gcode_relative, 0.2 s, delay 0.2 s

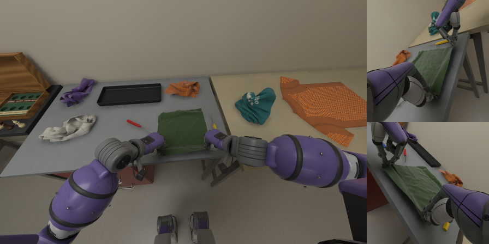R 347 -135 843, 4 2 -100, 91 42 5, 0, tips 15 48 122, 25 50 126, 5 36 119, -10 43 56. L 348 77 843, 4 -3 -100, -76 64 -5, 0, tips 16 -42 123, 17 -54 124, 7 -45 63, -10 -43 56. Base. Head -5 55. Camera 142 -6 1342, 57 -5 -82, -9 -100 0

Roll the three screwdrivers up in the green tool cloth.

T1 G91 G1 X1.5 Y-0.7 Z-8.4 A-0.2 B0.9 C0.1 S0.0
T2 G91 G1 X2.1 Y0.0 Z-8.4 A0.6 B0.8 C0.0 S0.0
